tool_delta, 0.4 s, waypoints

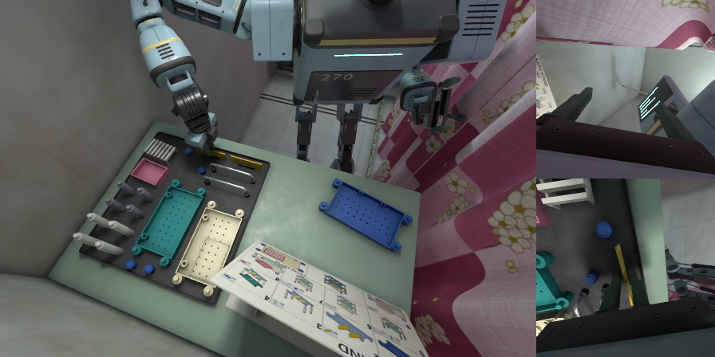R -219 690 470, -1 100 1, 33 0 94, 18. L 463 518 480, -25 -80 -54, 10 -58 81, 110. Base. Camera 741, -3 89 46, 100 3 0

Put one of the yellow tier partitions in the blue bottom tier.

R500500518 L500500500
